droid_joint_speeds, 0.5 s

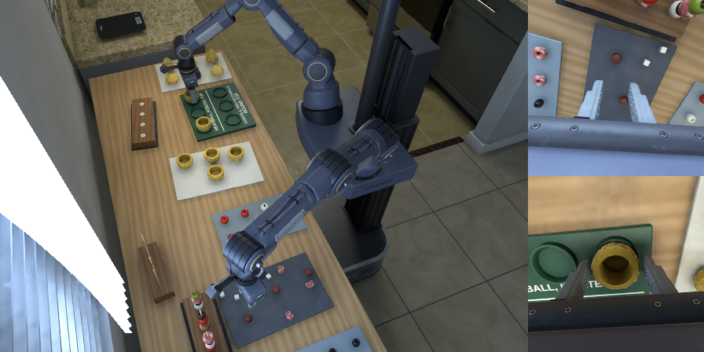R joints 33 39 14 78 -32 59 -7, 507 -436 46, 0 0 -100, -1 -100 0, 67. L joints 21 56 -11 22 -9 93 -17, 599 506 166, 0 0 -100, 19 -98 0, 33. Torso joints 536. Base. Camera 716 932 1191, -22 -59 -78, -93 36 0

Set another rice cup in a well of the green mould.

[-0.04, -0.11, 0.02, -0.04, 0.05, 0.16, -0.03, 0.39, 0.00, 0.00, 0.00, 0.00, 0.00, 0.00, 0.00, 0.70, 0.000, 0.000, 0.000, 0.000]
